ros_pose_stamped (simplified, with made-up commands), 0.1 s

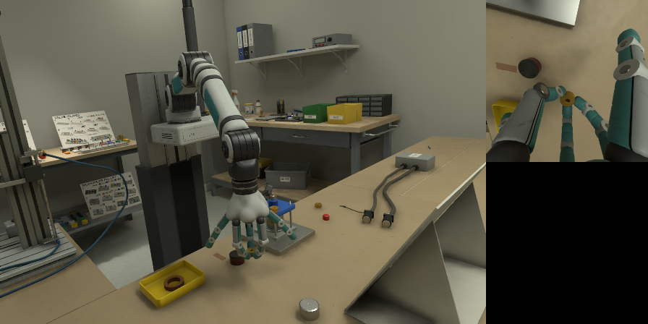R 695 -315 76, 1 0 -100, 69 -72 1, 20, tips 0 -17 147, 105 -34 136, 11 15 147, -10 15 147, -103 -33 138. Camera 1165 -801 465, -68 70 -25, 73 68 -8
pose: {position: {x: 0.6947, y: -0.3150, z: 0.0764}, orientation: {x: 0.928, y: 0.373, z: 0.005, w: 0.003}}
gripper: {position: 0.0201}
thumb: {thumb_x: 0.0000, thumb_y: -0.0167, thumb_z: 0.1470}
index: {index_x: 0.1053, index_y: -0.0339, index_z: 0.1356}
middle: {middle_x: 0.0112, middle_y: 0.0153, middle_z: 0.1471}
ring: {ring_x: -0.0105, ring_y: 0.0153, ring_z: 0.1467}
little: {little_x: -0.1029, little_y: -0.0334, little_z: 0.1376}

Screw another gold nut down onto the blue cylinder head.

pose: {position: {x: 0.6782, y: -0.2920, z: 0.1213}, orientation: {x: 0.842, y: 0.539, z: 0.009, w: -0.001}}
gripper: {position: 0.0054}
thumb: {thumb_x: 0.0000, thumb_y: -0.0073, thumb_z: 0.1424}
index: {index_x: 0.0993, index_y: -0.0319, index_z: 0.1396}
middle: {middle_x: 0.0063, middle_y: 0.0074, middle_z: 0.1430}
ring: {ring_x: -0.0070, ring_y: 0.0091, ring_z: 0.1435}
little: {little_x: -0.0969, little_y: -0.0314, little_z: 0.1416}
